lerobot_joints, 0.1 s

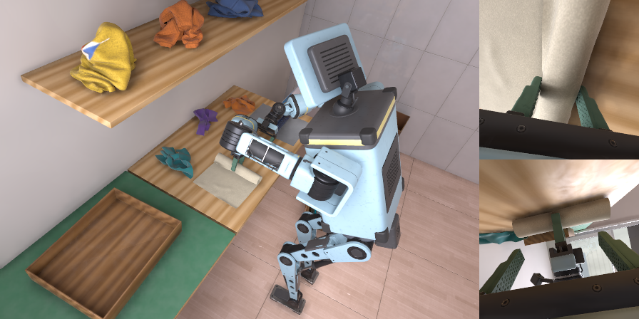R joints 75 53 -72 104 -56 38 -74, 462 -102 92, 5 90 -42, -100 6 0, 108. L joints 121 3 -122 86 93 -73 78, 476 43 33, 2 26 -96, -6 -96 -26, 50. Torso joints 398. Base. Camera -8 1037 1149, 31 -65 -69, -85 -52 10
{"right_j1.pos": 75.4, "right_j2.pos": 53.1, "right_j3.pos": -72.1, "right_j4.pos": 104.2, "right_j5.pos": -55.7, "right_j6.pos": 38.2, "right_j7.pos": -73.9, "right_grip.pos": 99, "left_j1.pos": 120.9, "left_j2.pos": 2.7, "left_j3.pos": -122.4, "left_j4.pos": 86.0, "left_j5.pos": 92.9, "left_j6.pos": -73.0, "left_j7.pos": 78.5, "left_grip.pos": 45, "t1.pos": 398.0, "forward.pos": 0.0, "left.pos": 0.0, "turn_left.pos": 0.0}

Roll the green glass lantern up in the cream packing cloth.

{"right_j1.pos": 75.4, "right_j2.pos": 53.1, "right_j3.pos": -72.1, "right_j4.pos": 104.2, "right_j5.pos": -55.7, "right_j6.pos": 38.2, "right_j7.pos": -73.9, "right_grip.pos": 99, "left_j1.pos": 120.9, "left_j2.pos": 3.1, "left_j3.pos": -122.2, "left_j4.pos": 86.1, "left_j5.pos": 93.1, "left_j6.pos": -72.8, "left_j7.pos": 78.2, "left_grip.pos": 40, "t1.pos": 398.0, "forward.pos": -0.3, "left.pos": -0.2, "turn_left.pos": 0.0}
